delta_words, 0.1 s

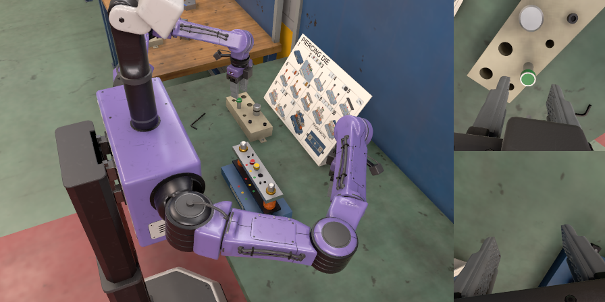R 316 924 767, 0 100 0, -53 0 -85, 72. L 41 950 1247, 0 100 0, -60 0 -80, 46. Base. Camera 1077, 0 71 70, 100 1 0

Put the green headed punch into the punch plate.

R right 0 L down 5 tipaway 0 B500500500
